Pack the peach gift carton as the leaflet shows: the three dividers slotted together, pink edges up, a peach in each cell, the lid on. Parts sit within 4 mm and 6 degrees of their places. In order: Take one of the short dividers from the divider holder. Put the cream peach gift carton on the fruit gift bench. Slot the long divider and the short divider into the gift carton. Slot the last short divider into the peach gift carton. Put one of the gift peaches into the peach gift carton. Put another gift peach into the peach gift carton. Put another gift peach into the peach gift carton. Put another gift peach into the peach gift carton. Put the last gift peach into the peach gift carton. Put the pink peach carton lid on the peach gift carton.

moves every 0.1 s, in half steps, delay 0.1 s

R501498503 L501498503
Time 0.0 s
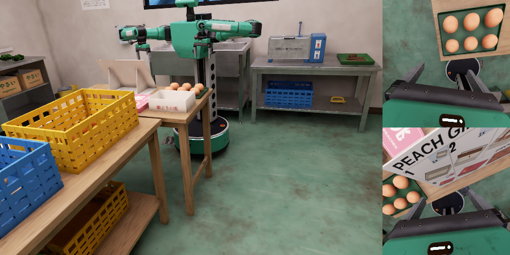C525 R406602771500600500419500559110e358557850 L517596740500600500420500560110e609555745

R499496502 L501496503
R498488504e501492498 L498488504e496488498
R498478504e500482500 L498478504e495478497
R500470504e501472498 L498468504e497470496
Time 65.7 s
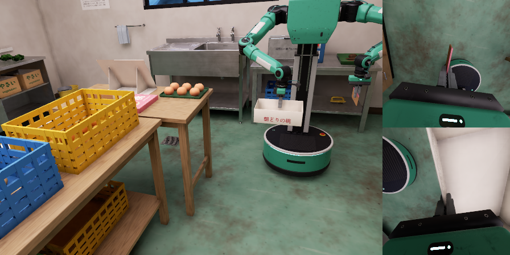C525 R630657638499600500466500406003e591574718 L745650642500600500406500534002e825549658

R501450503e504456496 L501452503e496456498
R499452502e504456496 L499452502e496456498
R499452502e504456496 L499452502e495456497
R499450502e504456496 L499452502e496456498
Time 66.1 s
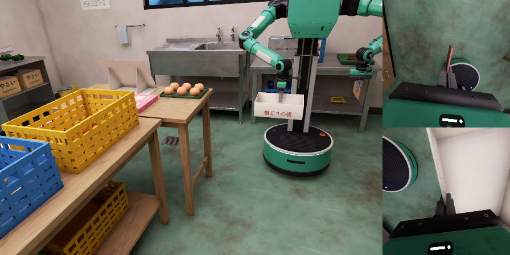C525 R630648638499600500466500406003e591564718 L745640642500600500406500534002e825539658

R499448502e504454497 L499450502e496454498
R499452502e504456496 L501454503e495456497
R501454503e504458496 L501454503e495456497
R501458503e504460496 L498458504e495460497
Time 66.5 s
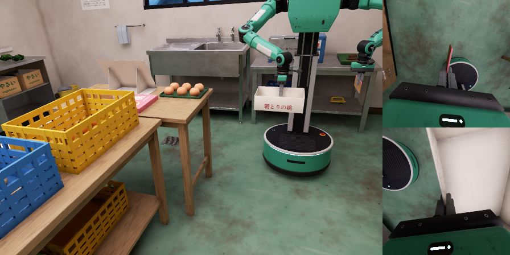C525 R630638638500600500466500406003e591554718 L745630642500600500406500534002e825529658

R499464502e506464496 L498464504e493464496
R499472502e509470496 L499474502e493472496
R499482502 L501484503e495482497
hold
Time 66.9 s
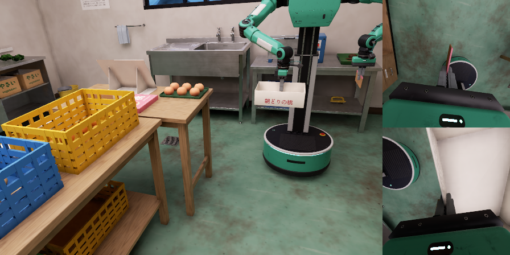C525 R630631638500600500466500406003e591548718 L745624642500600500406500534002e824523658

L499496502
hold
hold
hold
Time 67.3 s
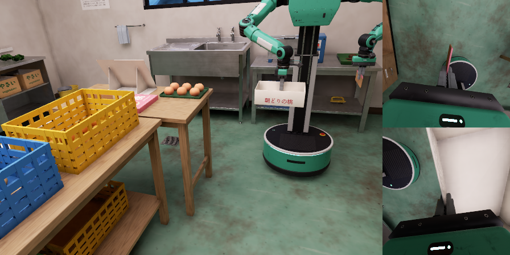C525 R630631638500600500466500406003e591548718 L745624642500600500406500534002e824522658

hold
B500496500
B501489500
B501482500
B501476500
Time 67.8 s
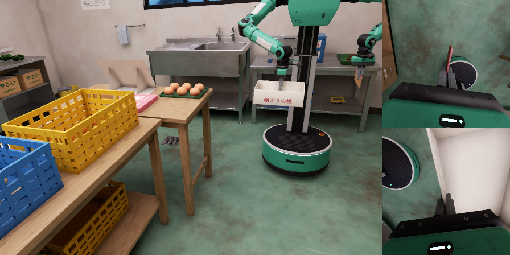C525 R627631639499600500466500406003e587548719 L741624643500600500406500534002e820522659

B501469500
B502462500
B502457500
B502452500
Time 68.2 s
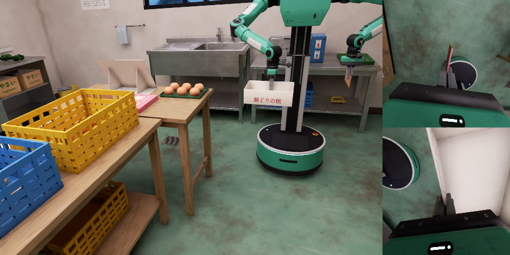C525 R611631644499600500466500406003e572548724 L726624647500600500406500534002e805522663

B502447500
B503442500
B503438499
B503434499
